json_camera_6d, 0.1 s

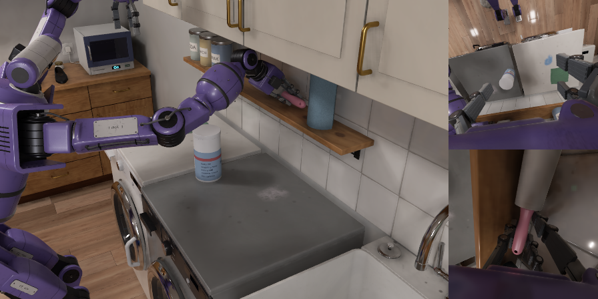R 231 -187 1516, 68 40 62, 56 -82 -9, 28. L -328 -414 1494, 2 88 47, -47 -40 79, 128. Camera 880, -2 -88 -47
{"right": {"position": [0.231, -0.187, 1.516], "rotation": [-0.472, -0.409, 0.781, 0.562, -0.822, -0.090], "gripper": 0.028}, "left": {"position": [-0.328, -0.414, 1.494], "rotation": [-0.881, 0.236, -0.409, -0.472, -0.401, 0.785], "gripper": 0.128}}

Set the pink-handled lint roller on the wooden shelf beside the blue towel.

{"right": {"position": [0.232, -0.185, 1.517], "rotation": [-0.473, -0.410, 0.780, 0.563, -0.821, -0.090], "gripper": 0.013}, "left": {"position": [-0.328, -0.414, 1.494], "rotation": [-0.882, 0.236, -0.409, -0.472, -0.401, 0.785], "gripper": 0.128}}
